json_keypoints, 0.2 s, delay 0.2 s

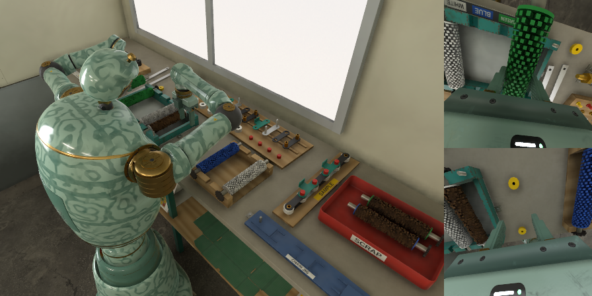R 434 82 132, 0 0 -100, 0 -100 0, 55. L 389 505 133, 0 -1 -100, -1 100 -1, 47. Base. Camera -176 -792 888, 51 55 -66, 73 -69 -2
{"right": {"points": [433.6, 82.2, 252.3, 433.4, 119.5, 132.3, 433.6, 44.2, 132.4]}, "left": {"points": [389.2, 505.7, 253.3, 389.0, 538.5, 133.1, 389.8, 471.3, 133.5]}, "base": [0.0, 0.0, 0.000]}

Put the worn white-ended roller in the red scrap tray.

{"right": {"points": [433.7, 81.5, 252.3, 433.5, 119.0, 132.2, 433.8, 43.7, 132.3]}, "left": {"points": [389.6, 505.0, 254.5, 389.4, 529.4, 134.3, 389.9, 479.1, 134.6]}, "base": [-3.6, 67.6, 0.002]}
